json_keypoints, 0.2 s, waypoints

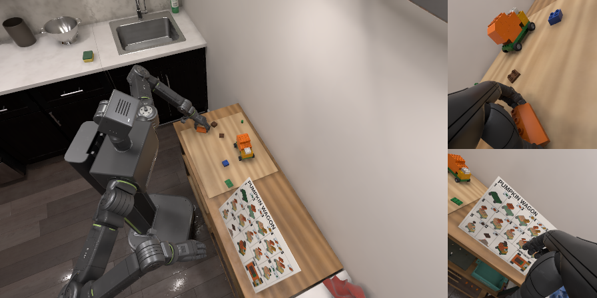R 359 -338 1152, 0 0 -100, 91 42 0, 81, tips 13 -10 103, 18 89 104, 3 90 105, -11 90 102, -24 88 86. L 270 444 846, 0 0 -100, -99 10 0, 60, tips 13 -3 104, 20 -75 105, 5 -76 105, -8 -34 55, -18 -33 50. Base. Camera 480 -497 2068, -4 55 -83, 99 10 2
{"right": {"points": [359.1, -338.8, 1272.1, 313.5, -359.6, 1152.0, 404.7, -317.2, 1152.1], "thumb": [12.6, -10.4, 103.3], "index": [17.7, 89.0, 104.3], "middle": [3.3, 89.6, 105.3], "ring": [-10.5, 89.9, 102.2], "little": [-23.7, 87.8, 85.8]}, "left": {"points": [270.2, 444.3, 965.8, 230.4, 448.6, 845.8, 309.8, 440.3, 845.7], "thumb": [12.5, -3.1, 104.4], "index": [20.0, -75.4, 105.4], "middle": [5.2, -75.6, 105.4], "ring": [-8.4, -33.6, 55.2], "little": [-17.7, -33.2, 49.8]}, "base": [0.0, 0.0, 0.000]}

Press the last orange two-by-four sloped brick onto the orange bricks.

{"right": {"points": [359.5, -339.3, 1271.8, 313.8, -360.1, 1151.7, 405.0, -317.7, 1151.8], "thumb": [12.5, -10.3, 103.3]}, "left": {"points": [281.1, 435.3, 1005.8, 249.2, 438.6, 885.8, 312.9, 432.5, 885.7], "thumb": [13.5, -25.2, 103.0], "index": [19.0, -63.4, 105.4], "middle": [5.2, -65.5, 104.2], "ring": [-8.3, -33.6, 50.8], "little": [-17.4, -33.2, 45.2]}, "base": [0.3, 0.7, 0.000]}
